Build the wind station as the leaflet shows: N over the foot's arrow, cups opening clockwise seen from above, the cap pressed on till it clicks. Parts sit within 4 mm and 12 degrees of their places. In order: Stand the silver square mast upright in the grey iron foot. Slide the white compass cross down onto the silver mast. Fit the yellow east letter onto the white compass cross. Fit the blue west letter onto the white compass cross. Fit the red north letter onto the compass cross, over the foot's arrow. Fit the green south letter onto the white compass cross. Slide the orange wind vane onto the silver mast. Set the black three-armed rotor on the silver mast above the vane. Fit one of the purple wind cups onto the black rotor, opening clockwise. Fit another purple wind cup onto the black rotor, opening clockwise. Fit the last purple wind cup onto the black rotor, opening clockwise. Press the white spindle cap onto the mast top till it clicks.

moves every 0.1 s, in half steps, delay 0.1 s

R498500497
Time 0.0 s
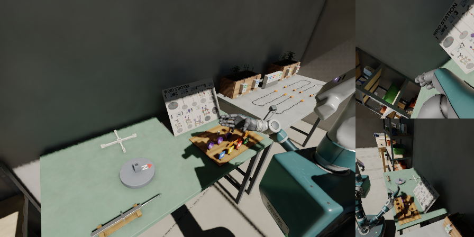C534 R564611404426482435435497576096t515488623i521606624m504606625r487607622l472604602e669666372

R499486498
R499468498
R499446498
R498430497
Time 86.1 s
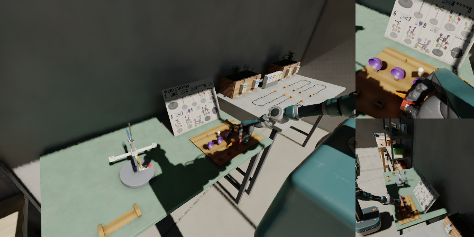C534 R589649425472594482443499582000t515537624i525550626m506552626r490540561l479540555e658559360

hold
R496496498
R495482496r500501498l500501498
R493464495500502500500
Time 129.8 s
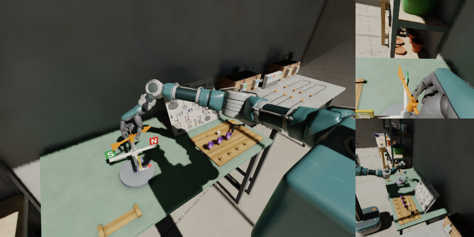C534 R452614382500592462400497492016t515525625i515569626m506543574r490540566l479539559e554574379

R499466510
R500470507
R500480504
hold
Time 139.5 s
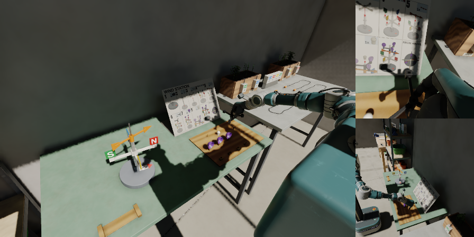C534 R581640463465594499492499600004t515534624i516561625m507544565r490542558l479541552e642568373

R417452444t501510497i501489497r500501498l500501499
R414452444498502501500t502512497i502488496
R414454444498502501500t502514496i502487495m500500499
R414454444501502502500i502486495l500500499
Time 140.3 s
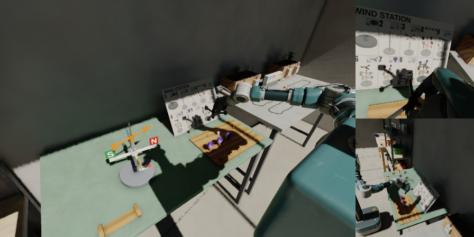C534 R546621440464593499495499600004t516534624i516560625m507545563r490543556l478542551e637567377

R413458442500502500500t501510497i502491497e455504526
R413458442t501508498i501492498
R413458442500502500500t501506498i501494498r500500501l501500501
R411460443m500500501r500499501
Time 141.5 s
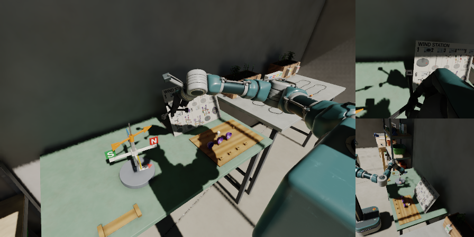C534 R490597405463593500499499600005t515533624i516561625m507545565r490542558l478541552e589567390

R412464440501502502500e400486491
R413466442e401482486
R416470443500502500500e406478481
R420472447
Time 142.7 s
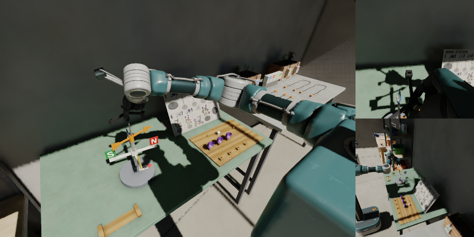C534 R452587381463593501502499600005t515533624i516561625m507545565r490542558l478541552e548561378

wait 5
R501500497
hold
R501500497
R501500497
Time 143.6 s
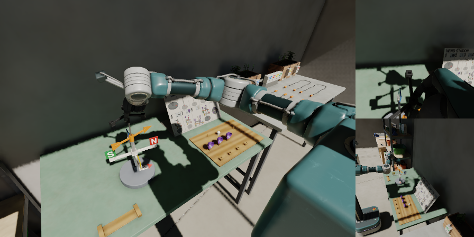C534 R452588381463593501502499600005t515533624i516561625m507545565r490542558l478541552e548561378

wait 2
R503500498498498501500
R504502500498496504500
R504504500
R503506501
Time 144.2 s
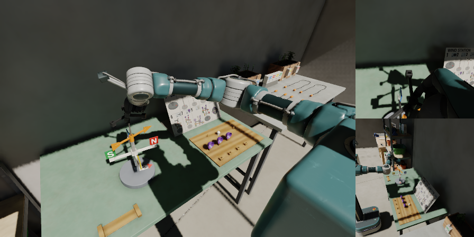C534 R453589381461592500500500600005t515533624i516561625m507545565r490542558l478541552e549562379

R501506497
R500508496
R500510496
R500512496
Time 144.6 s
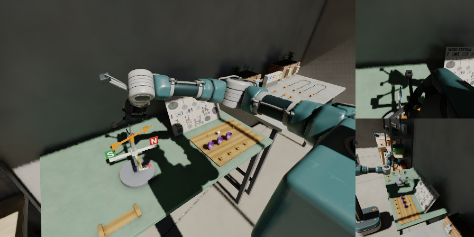C534 R453590381461592500500500600005t515533624i516561625m507545565r490542558l478541552e550563379

R501512497
R499512498
R499508498
hold
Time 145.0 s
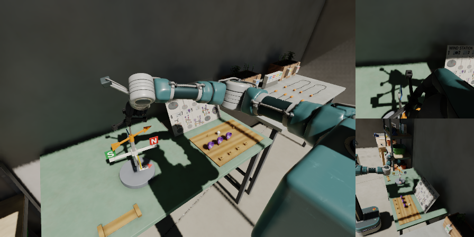C534 R453593381461592499500501600005t515533624i516561625m507545565r490542558l478541552e550564379

hold
hold
R500510496
R500524496500498500500
R501536497
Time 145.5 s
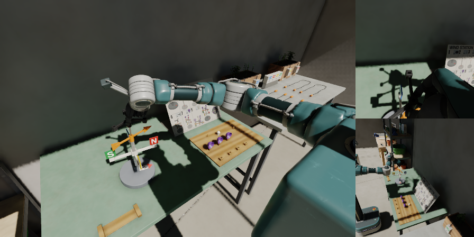C534 R453596381461592499499501600005t515533624i516561625m507545565r490542558l478541552e550566379

R501540497
R501536497
R501530497
R501522497e502508499
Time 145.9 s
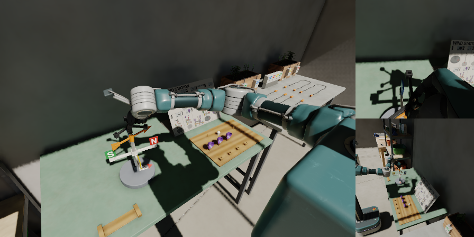C534 R453603381461592499499501600005t515533624i516561625m507545565r490542558l478541552e551569379

R499518498t501505499i501495499e500500500
Rt500502500i500498500e500500500
R501502497t500499500i500501500
Rt500499500i500501500
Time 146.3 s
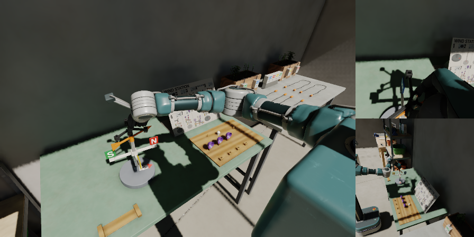C534 R453605381461592499499501600005t515533624i516561625m507545565r490542558l478541552e552570379

Rt500498500i500502500
Rt500497500i500503500
Rt500494500i500506500m500500501r500500501l500500501
Rt500494500m500500502r500500503
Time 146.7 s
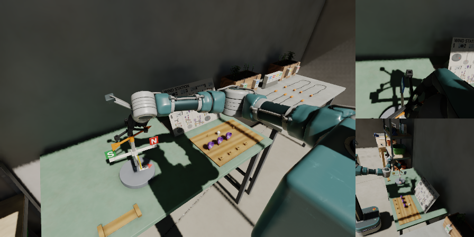C534 R453606381461592499499501600009t515530624i516564625m507545565r490542558l478541552e552571379

Rm500497505r500499504l501497503
Rm499499507r500499504l501499505
R501496497i499500500r500500503
R505486497i499500500m500501504r500500503
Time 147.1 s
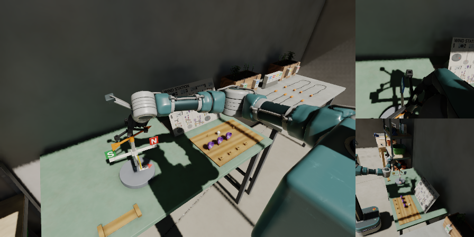C534 R453606381461592499499501600016t515525624i516569625m506543572r490541562l479539557e552571379

R511474498l500500502
R512466497m500500502r500500502
R512468497r500500502
R507480496r500499501l500500501
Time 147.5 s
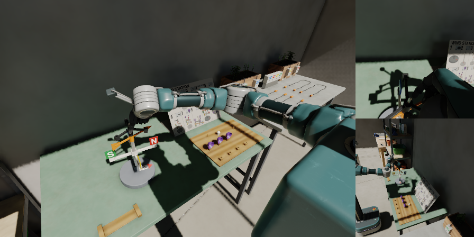C534 R455600381461592499499501600016t515525624i515569625m506543574r490541565l478539559e553568380

Rr500499501
R498498497
hold
R501496497t500497500i500502500
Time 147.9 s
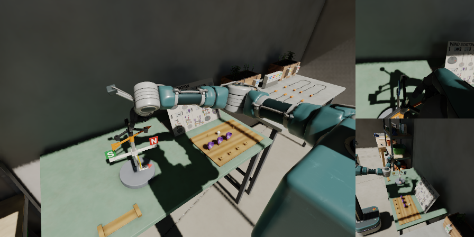C534 R455599381461592499499501600016t515525624i515569625m506543574r490540566l478539560e553568380

R507486496t500492500i500508500
R513474499500498500500t500487500i500513500
R523472512500492496500
R533480529500484493500
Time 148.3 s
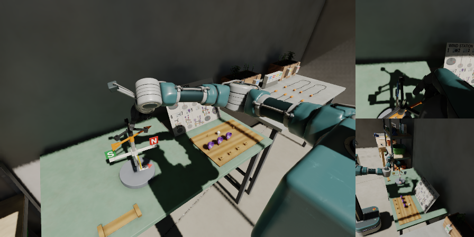C534 R458595382462593498497501600033t515514625i515580626m506543574r490540566l478539560e556566382

R540496541501476490500e556490525
R545512550500470488500e563492525
R548520551501466486500e567494523
R549522548503466485500
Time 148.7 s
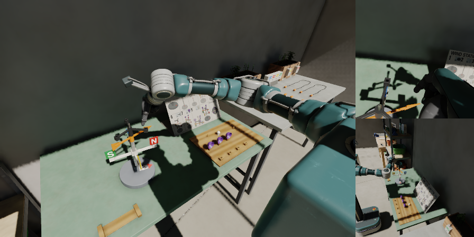C534 R466596391469595493480501598036t515512624i515582625m506543574r490540566l478539560e565564386

R548522542505464485500
R547524537505464485500
R548526535505464485500
R546526531505464485500
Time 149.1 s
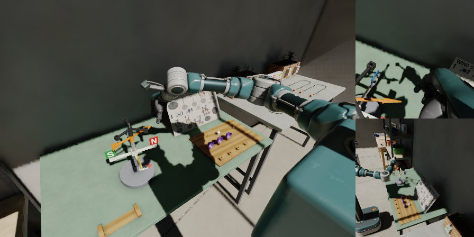C534 R477601400482598490455501589036t515512624i515582625m506543574r490540566l478539560e578565389

R545526529508464486500
R546526527509464488500
R546526524509464488500e545498502
R545526522512464488500e542494501
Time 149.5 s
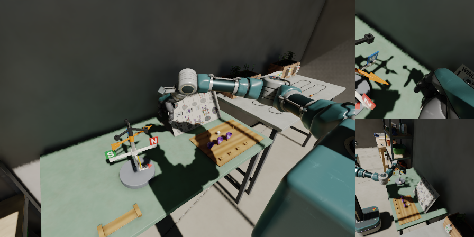C534 R489608408496600493431502572036t515512624i515582625m506543574r490540566l478539560e591565390

R546524519512464488500e546498499
R547526517510464489500
R546526515511464491500
R548528514514462492500
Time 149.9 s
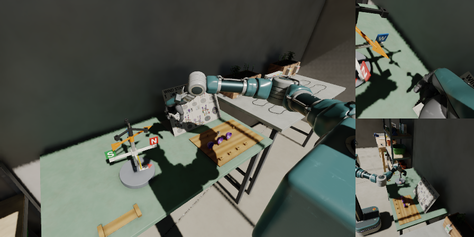C534 R498612412503600501417502555036t515512624i515582625m506543574r490540566l478539560e598565390

R548528511514462492500
R548528511515464494500
R549528508515464494500
R551528507514464496500
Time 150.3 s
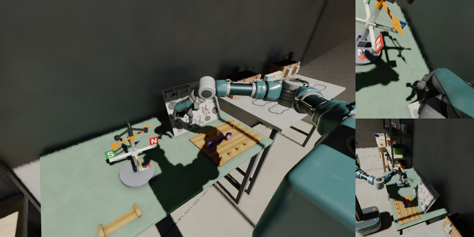C534 R509619416506599514404502528036t515512624i515582625m506543574r490540566l478539560e610566388

R551528507514464496500
R552530506514464496500
R553530504515464498500
R556532500516464500500
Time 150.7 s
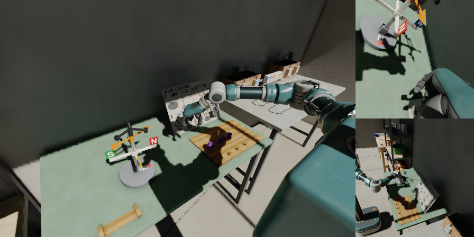C534 R519625418504597525400502505036t515512624i515582625m506543574r490540566l478539560e618567386

R557534499514462501500
R557534499514462501500
R560536500515464503500
R561536497515464503500
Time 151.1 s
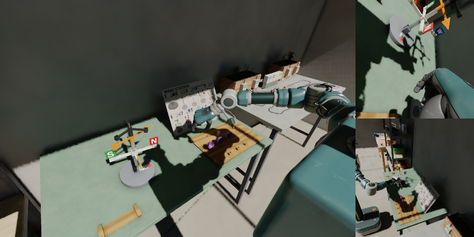C534 R532633419493593537403503476036t515512624i515582625m506543574r490540566l478539560e632568380

R560536495514466504500
R556536493512468505500
R552536490510472506500
R546534492510474506500
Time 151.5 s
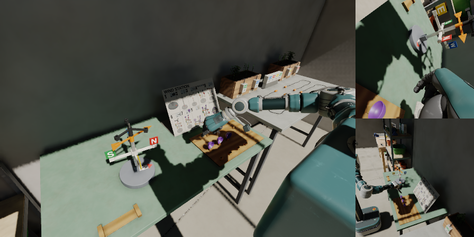C534 R543640419483589542410503457036t515512624i515582625m506543574r490540566l478539560e639568376

R538534494509478504500
R529536495506482503500
R515532498504490502500e499510498
R503528501e491508505
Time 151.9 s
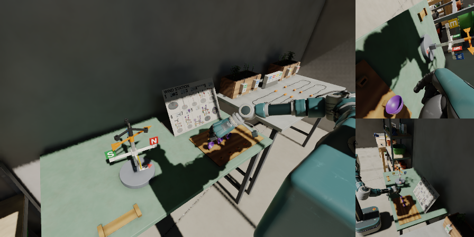C534 R550647418474586544416503445036t515512624i515582625m506543574r490540566l478539560e643570372

R496516500
hold
hold
hold
R493512500500498500500
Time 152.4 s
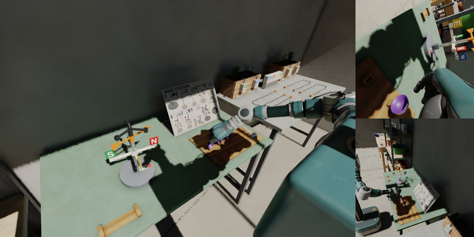C534 R550650419474586544417503445036t515512624i515582625m506543574r490540566l478539560e642571373

R489528502499496498500
R489536504
R491532505
R495526503
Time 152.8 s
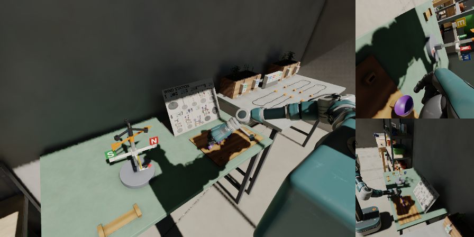C534 R548655420474586543418503443036t515512624i515582625m506543574r490540566l478539560e639574374

R498520501
R500510500
R499502498
hold
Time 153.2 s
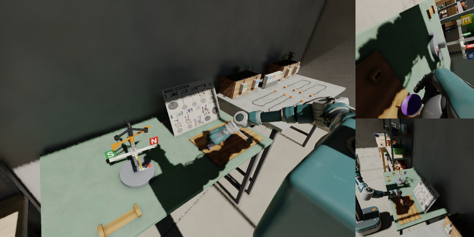C534 R548660421474586543418503443036t515512624i515582625m506543574r490540566l478539560e637577374

Rt500505500i500497500
Rt500507500i500495500
Ri500495500
Rt500504500i500495500
Rt500504500i500495500
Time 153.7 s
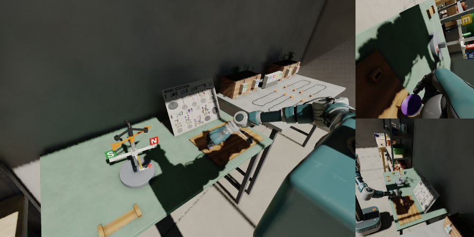C534 R548660421474586543418503443028t515517625i515578626m506543574r490540566l478539560e637577375

Ri500495500
Rt500504500i500494500
Rt500503499i500496499m500500499
Rt500504499m500500497r500500498l501500498
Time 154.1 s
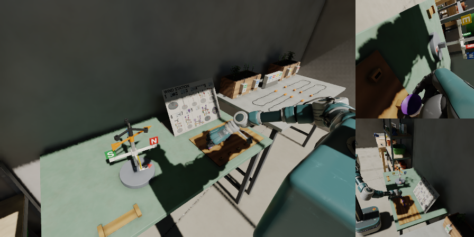C534 R548660421474586543418503443024t515519625i515574626m506543574r490540566l478539560e637577375

R499490498t500506499i501494499r500500497
R499482498m500500497l501500497
R498470497m500500497r500500497
R500462496
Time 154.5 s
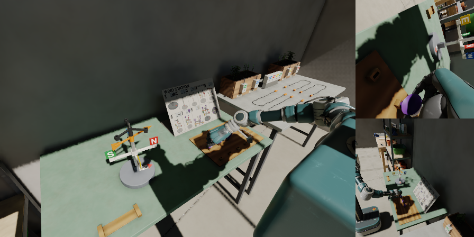C534 R548658421474586543418503443023t515520624i515573625m506543571r490540563l479539557e637576375

R501458497t500506499m500500498r500501498l500501498
R499464498
R499478498m500500499r500501498
Rl500500499
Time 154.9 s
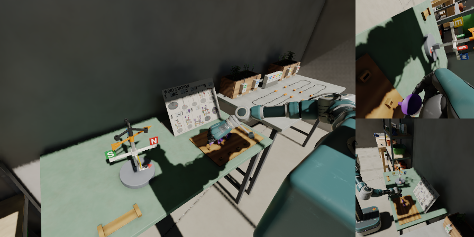C534 R548651421474586543418503443023t515520624i515573625m506543569r490541561l479540555e639573374

hold
hold
R495484499
R486470499502502499500
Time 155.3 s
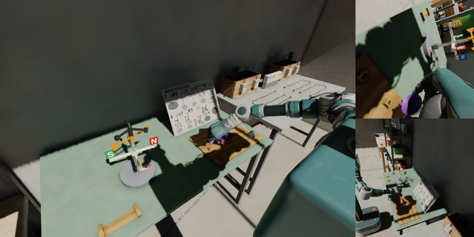C534 R547649421474586543418503443023t515520624i515573625m506543568r490541560l479540554e640572374

R470458501502506499500
R454454501500508500500e481486516
R440448500501510502500e473486521
R429442497503512501500e467484524
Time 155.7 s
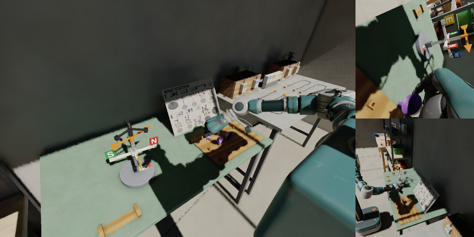C534 R539640422476586545415503448023t515520624i515573625m506543568r490541560l479540554e636569377

R422438493502516499500
R417434488500518500500
R416436484500518500500
R416436479500518500500
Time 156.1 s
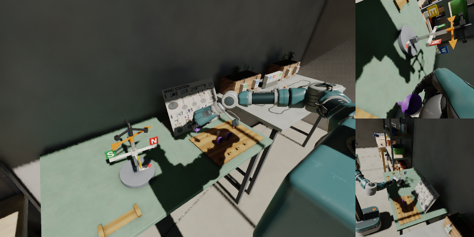C534 R524628420480586547410503457023t515520624i515573625m506543568r490541560l479540554e630567381

R415436473501520502500
R416436468501522502500
R419438464500522500500
R420438459500520500500
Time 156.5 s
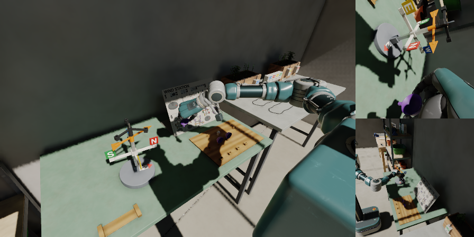C534 R507615415487586550405503470023t515520624i515573625m506543568r490541560l479540554e617565386

R422440453503520501500
R424440449503520501500t501506499m500501499e420478514
R427440446501520502500
R431442441500520500500
